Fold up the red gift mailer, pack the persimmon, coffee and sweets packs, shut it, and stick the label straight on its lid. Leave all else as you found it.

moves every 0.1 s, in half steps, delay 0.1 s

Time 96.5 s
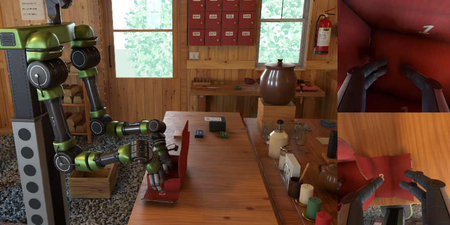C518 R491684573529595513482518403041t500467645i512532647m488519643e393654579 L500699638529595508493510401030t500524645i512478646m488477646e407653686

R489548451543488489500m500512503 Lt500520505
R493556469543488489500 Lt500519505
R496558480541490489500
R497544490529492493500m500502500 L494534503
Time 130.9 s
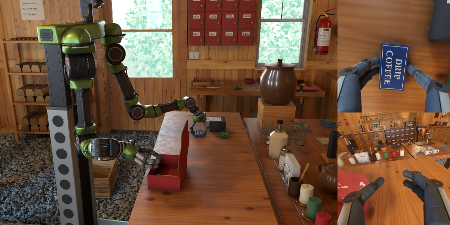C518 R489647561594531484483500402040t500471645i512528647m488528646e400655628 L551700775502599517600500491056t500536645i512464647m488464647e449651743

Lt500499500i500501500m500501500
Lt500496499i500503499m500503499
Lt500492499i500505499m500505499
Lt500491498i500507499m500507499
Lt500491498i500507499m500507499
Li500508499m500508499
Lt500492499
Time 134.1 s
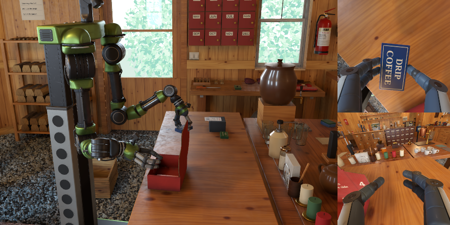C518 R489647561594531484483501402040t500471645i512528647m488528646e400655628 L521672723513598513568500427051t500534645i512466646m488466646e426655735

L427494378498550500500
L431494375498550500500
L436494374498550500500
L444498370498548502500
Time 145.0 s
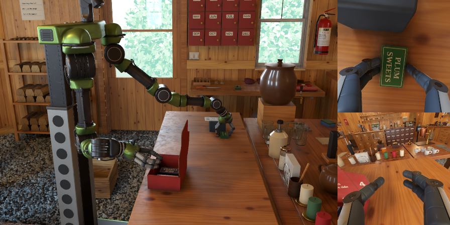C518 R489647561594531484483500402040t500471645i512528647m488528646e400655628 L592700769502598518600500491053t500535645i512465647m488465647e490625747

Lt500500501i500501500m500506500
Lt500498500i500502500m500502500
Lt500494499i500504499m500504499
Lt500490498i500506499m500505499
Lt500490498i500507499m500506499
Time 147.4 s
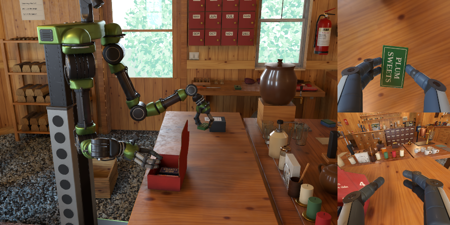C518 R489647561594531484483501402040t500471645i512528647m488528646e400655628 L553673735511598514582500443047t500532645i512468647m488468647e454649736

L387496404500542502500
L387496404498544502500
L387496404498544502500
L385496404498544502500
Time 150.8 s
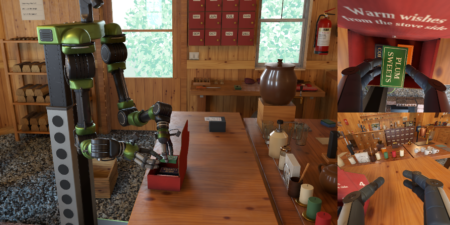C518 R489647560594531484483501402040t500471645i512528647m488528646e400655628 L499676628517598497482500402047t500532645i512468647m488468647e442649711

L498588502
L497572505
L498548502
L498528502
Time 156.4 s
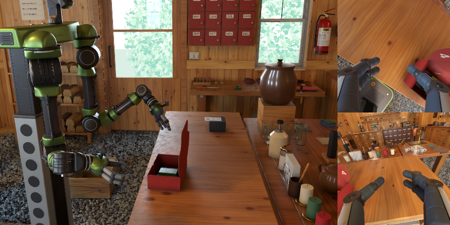C518 R462647530594531485484501401040t500471645i512528647m488528646e373655596 L496661695542591500541481411060t500539645i512462647m488462647e390655704

hold
hold
hold
hold
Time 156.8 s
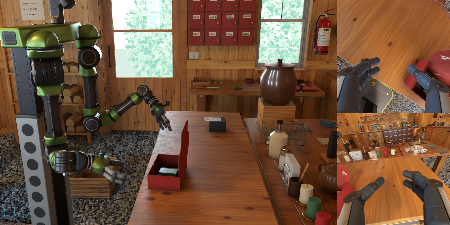C518 R464647531594531485484500401040t500471645i512528647m488528646e374655597 L497661696542591500541481411060t500539645i512462647m488462647e391655704

hold
hold
hold
hold
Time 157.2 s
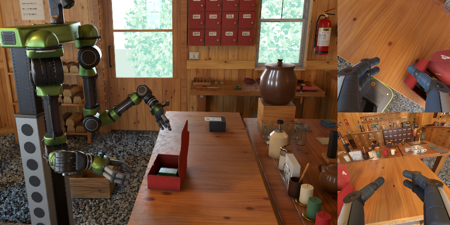C518 R463647531594531485484500401040t500471645i512528647m488528646e374655597 L497661696542591500541480411060t500539645i512462647m488462647e390655704

R517488536499500496500
R534476575499500494500
R548466609498500490500
R553462621498500490500
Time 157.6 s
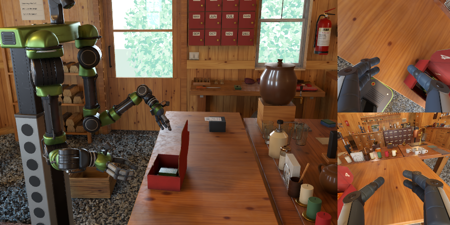C518 R467645537594530485484500401040t500471645i512528647m488528646e372655599 L497661696542591500541481411060t500539645i512462647m488462647e390655704

R555460622498500488500
R555460622498500488500
R555460622498500488500
R555460622498500488500
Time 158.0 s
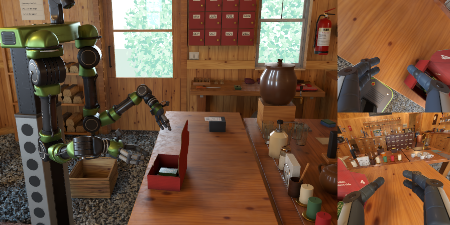C518 R476638557596524484483500401040t500471645i512528647m488528646e364654607 L497661696542591500541480411060t500539645i512462647m488462647e390655704

R555460622500500488500
R557460622500500488500
R557460622500500488500
R557460622498500488500
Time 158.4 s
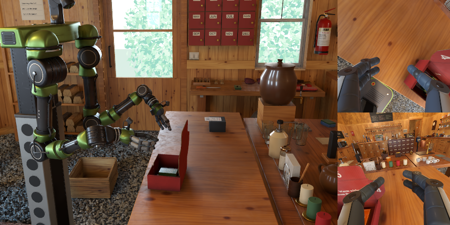C518 R486632577597518483483500402040t500471645i512528647m488528646e357653606 L497661696542591500541480411060t500539645i512462647m488462647e390655704

R555460622498500488500
R557460622498500488500
R557460622498500488500
R557460624498498488500
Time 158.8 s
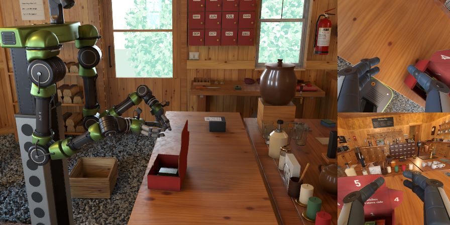C518 R495626597598512482482500402040t500471645i512528647m488528646e358653598 L497661696542591500541481411060t500539645i512462647m488462647e390655704

R557460624498498488500
R560462617498498488500
R576476594500500490500
R595494564501500492500
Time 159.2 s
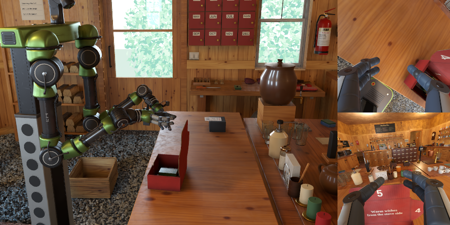C518 R505620616598506482482500402040t500471645i512528647m488528646e369655595 L497661696542591500541481411060t500539645i512462647m488462647e390655704

R603526530
R596548505
R562552493
R523540494
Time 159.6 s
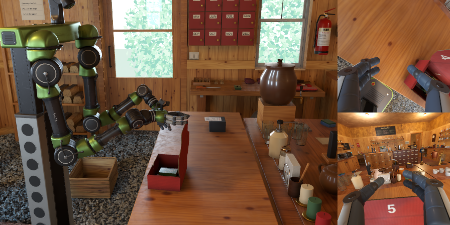C518 R522624622598503481481500402040t500471645i512528647m488528646e384654598 L497661696542591500541481411060t500539645i512462647m488462647e390655704

R488524500
R464516504
R450512507
R441514509
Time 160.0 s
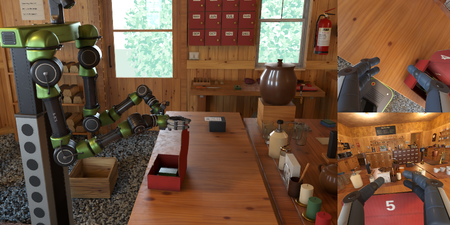C518 R521628622598503482482500402040t500471645i512528647m488528646e383654598 L497661696542591500541480411060t500539645i512462647m488462647e390655704

R439520509
R439528509
R447540508
R456552506
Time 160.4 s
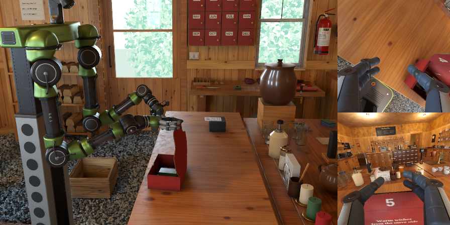C518 R511630624598502481481499402040t500471645i512528647m488528646e375655596 L497661696542591500541480411060t500539645i512462647m488462647e390655704

R468566504
R478578502
R488572500
R490562500m500501501
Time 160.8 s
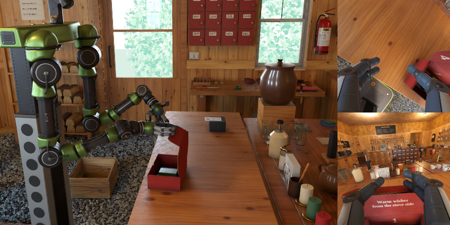C518 R506639625598504481481499402040t500471645i512528647m488527646e367655594 L497661696542591500541480411060t500539645i512462647m488462647e390655704

R492556501
R496554501
R504552499
R511548496
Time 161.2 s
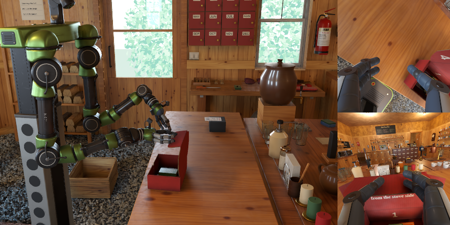C518 R505647625598503481481500402040t500471645i512528647m488528647e365654593 L497661696542591500541480411060t500539645i512462647m488462647e390655704

R511536496
hold
hold
hold
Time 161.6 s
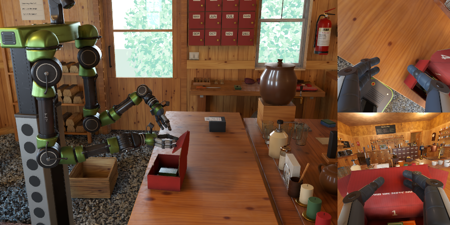C518 R507652625598503482482500402040t500471645i512528647m488528647e366655593 L497661696542591500541480411060t500539645i512462647m488462647e390655704

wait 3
L497498496
hold
hold
Rm500500499 L497500496
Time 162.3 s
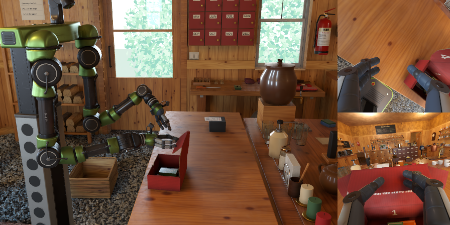C518 R507653625598503482482500402040t500471645i512528647m488528647e366655593 L497661696542591500541480411060t500539645i512462647m488462647e390655704

hold
hold
R500502498500500500500 L498498498
R496494499
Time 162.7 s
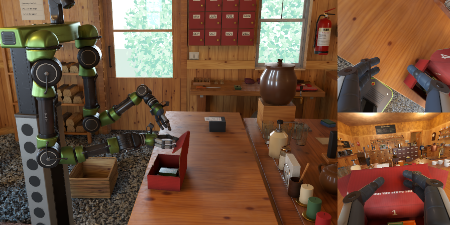C518 R507653625598503482482500402040t500471645i512528647m488528646e366655593 L497661696542591500541480411060t500539645i512462647m488462647e390655704

R484460503
R470424501502500502500t500496500i500505500m500505501
R471408485509504504500t500490500i500510500m500512501
R479418463520508509500m500513501
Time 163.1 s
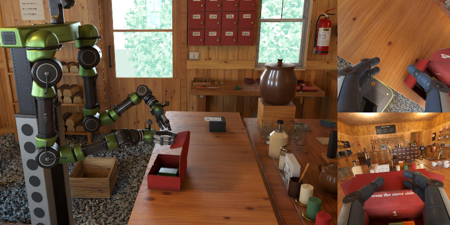C518 R504646625598504482482500402044t500469645i512530647m488530646e365654593 L497661696542591500541480411060t500539645i512462647m488462647e390655704

R493442440529512513500m500509500
R502464424535516516500i500503500m500502500
R507478415540518517500m500499500
R508484411542520519500m500498500
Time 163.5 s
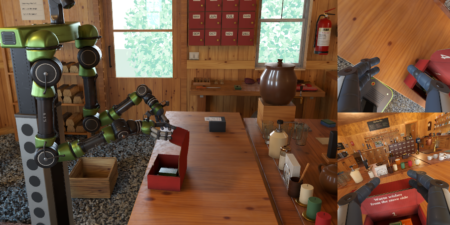C518 R504637616596514477475514404060t500461645i512537647m488540647e364654593 L497661696542591500541480411060t500539645i512462647m488462647e390655704

R508486411542520519500
R508486411542520519500
R508486409542518519500
R508488409542518519500
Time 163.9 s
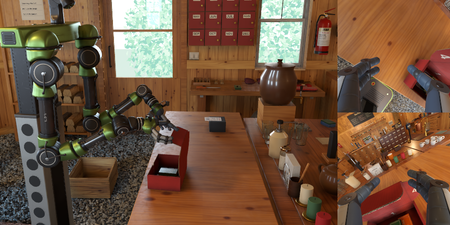C518 R505635602591531472462532413060t500461645i512537647m488539647e367655595 L497661696542591500541480411060t500539645i512462647m488462647e390655704

R510486409542518519500
R510486409542520521500 L503498495498498500500
R510486409540520521500 L531492480491490498500
R510488413540520521500 L562484462482480493500
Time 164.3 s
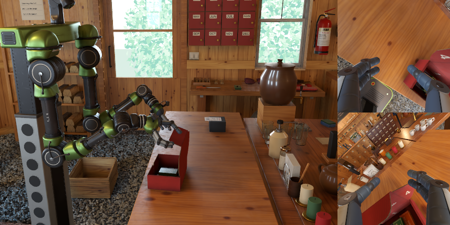C518 R507633587584547473450546427060t500461645i512537647m488539647e373655596 L497661695542591499542480411060t500539645i512462647m488462647e390655704

R512498423540520519500 L586476446476474490500
R518508434542520519500 L597472440472470489500
R526526455542518519500 L598472437470470489500
R532538474542518519500 L598472437470470489500
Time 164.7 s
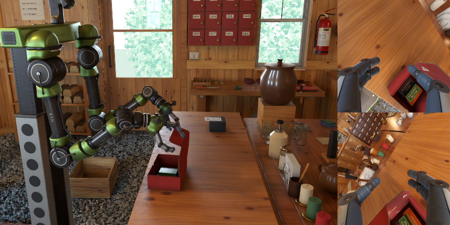C518 R510634575575562477437555445060t500461645i512537647m488539647e383654594 L511657688546588494553467422060t500539645i512462647m488462647e398655704

R537554493540518519500 L598472437470470489500
R541560503540520519500 L601472439470470489500
R544566508542520519500 L601472439470468489500
R545564510540518519500 L595474440472470489500
